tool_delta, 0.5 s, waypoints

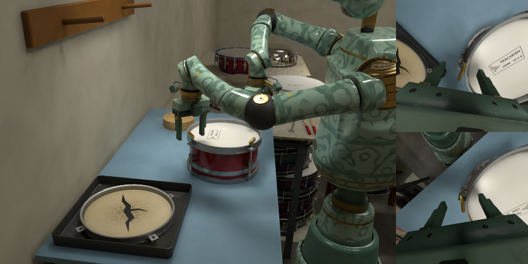R 216 491 1306, 1 100 -1, -53 0 -85, 75. L -14 490 1147, -1 100 2, 87 -1 49, 73. Base. Camera 649, 1 39 92, 100 -2 0

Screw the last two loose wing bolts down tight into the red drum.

R498501499500500365500 L500500500500500365502 B500500500
